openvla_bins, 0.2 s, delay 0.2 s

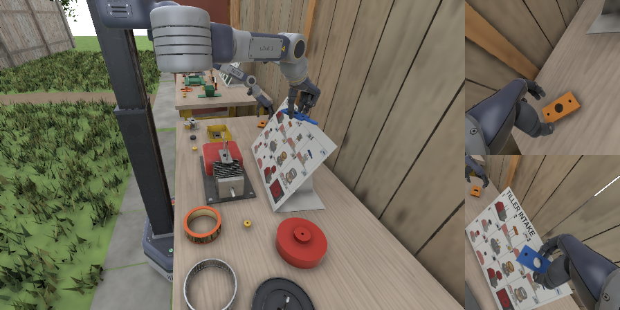R 219 -142 706, -2 83 56, 80 -33 51, 35, tips 15 22 124, 24 71 125, 6 71 125, -10 43 56, -22 42 51. L 207 -256 1369, -2 83 56, -95 -19 26, 60, tips 15 -10 124, 24 -84 125, 6 -84 125, -10 -40 66, -21 -39 60. Base. Camera 606, 1 -83 -56

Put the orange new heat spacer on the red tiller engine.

128 128 128 128 128 128 53 128 128 128 128 128 128 128 128 128 128 128 128 128 128 128 128 128 129 128 128 128 159 128 128 128 128 128 128 128 128 128 128 128 128 128 128 128 128 128 128
